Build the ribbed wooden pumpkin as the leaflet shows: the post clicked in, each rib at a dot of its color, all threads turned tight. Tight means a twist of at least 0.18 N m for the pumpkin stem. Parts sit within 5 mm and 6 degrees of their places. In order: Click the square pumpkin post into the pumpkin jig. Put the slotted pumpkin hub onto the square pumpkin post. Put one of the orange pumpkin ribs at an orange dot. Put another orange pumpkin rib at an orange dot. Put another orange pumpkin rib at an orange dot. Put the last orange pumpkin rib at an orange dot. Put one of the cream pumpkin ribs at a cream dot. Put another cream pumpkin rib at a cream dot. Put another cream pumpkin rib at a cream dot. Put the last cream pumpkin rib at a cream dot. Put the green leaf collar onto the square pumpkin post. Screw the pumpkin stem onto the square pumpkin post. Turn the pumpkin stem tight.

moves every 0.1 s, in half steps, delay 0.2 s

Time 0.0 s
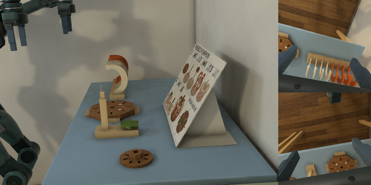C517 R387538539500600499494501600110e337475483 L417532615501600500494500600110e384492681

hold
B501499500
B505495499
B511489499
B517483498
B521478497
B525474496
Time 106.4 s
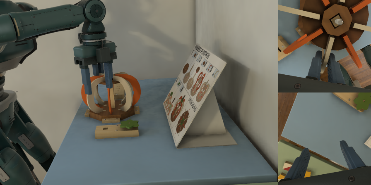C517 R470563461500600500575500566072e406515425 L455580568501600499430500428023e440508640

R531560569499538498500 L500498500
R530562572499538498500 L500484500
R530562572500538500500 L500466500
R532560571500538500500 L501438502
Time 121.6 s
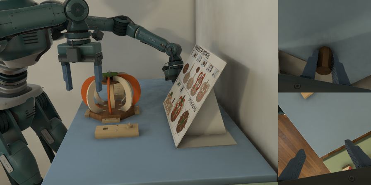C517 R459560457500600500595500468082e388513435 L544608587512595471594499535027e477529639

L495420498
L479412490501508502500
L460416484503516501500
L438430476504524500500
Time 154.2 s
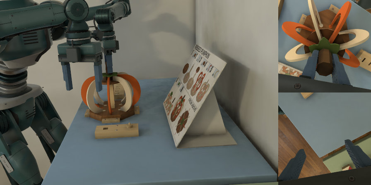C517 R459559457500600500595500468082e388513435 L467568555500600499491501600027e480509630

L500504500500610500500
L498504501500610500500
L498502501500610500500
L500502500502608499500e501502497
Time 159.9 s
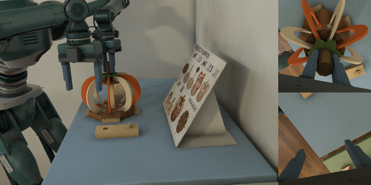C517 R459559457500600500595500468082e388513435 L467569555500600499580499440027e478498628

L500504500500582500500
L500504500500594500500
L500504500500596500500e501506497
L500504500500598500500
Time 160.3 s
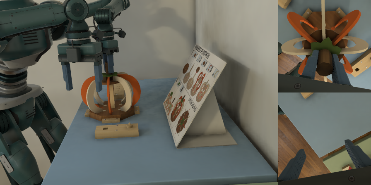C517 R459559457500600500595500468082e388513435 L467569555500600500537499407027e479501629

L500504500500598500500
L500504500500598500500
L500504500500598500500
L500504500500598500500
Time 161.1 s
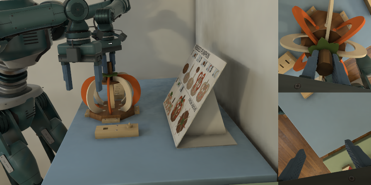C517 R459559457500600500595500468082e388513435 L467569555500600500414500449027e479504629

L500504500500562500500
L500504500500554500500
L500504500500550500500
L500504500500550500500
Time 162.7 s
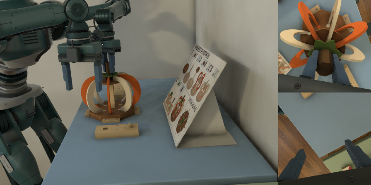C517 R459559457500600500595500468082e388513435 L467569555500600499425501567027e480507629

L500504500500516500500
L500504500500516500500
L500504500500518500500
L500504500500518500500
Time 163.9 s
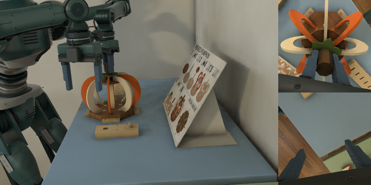C517 R459559457500600500595500468082e388513435 L467569555500600499446501584027e480507629

L500504500500520500500
L500504500500514500500
L500504500500510500500
hold
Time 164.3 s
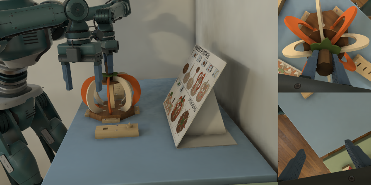C517 R459559457500600500595500468082e388513435 L467569555500600499460501592027e480508629

hold
L500500500500500500500
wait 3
L500500500500500500532
hold
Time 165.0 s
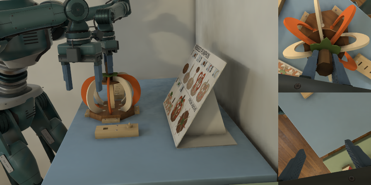C517 R459559457500600500595500468082e388513435 L467569555500600499461501592027e480508629

hold
hold
hold
hold
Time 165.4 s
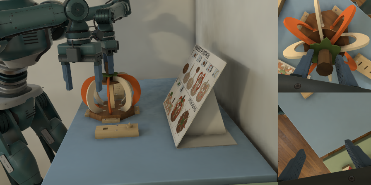C517 R459559457500600500595500468082e388513435 L467569555500600499461501592054e480508630

hold
L500488500500502500500
L500472500
L501444502
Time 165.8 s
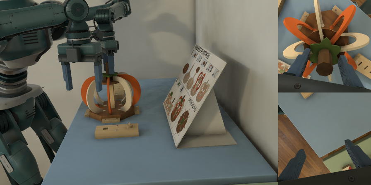C517 R459559457500600500595500468082e388513435 L467568555500600499462501592059e480508630

L503422505
L511424530
L523446562
L533478586501498502500
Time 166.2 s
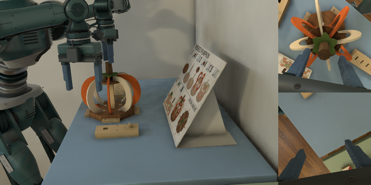C517 R459559457500600500595500468082e388513435 L468556556500600499462501592059e479503631

L536504596e468514595
L535518599e461518594
L535522599
L535522599
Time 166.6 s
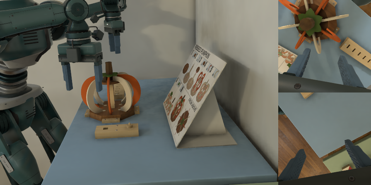C517 R459560457500600500595500468082e388513435 L475553577500600499461501592059e471504653

L537522598
L535520594
L533520591
L526516572
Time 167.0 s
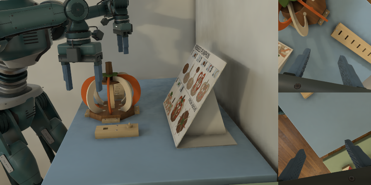C517 R459559457500600500595500468082e388513435 L483557598500600499461501592059e460510670

L519510551
L511506526
L503502510
hold
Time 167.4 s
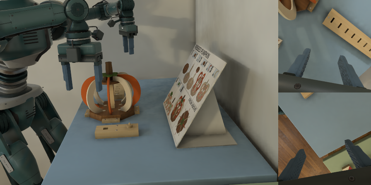C517 R459559457500600500595500468082e388513435 L487560610500600499461500592059e453513677

L500500500
hold
hold
hold
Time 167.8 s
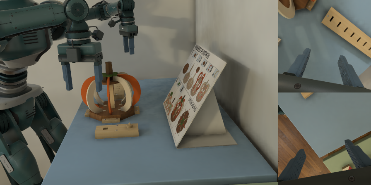C517 R459559457500600500595500468082e388513435 L487560610500600500461500592059e452513677

hold
hold
hold
hold
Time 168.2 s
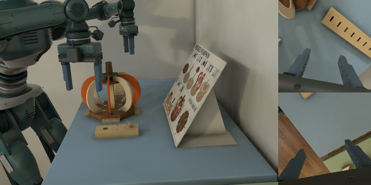C517 R459559457500600500595500468082e388513435 L487560610500600500461500592059e452513677

done
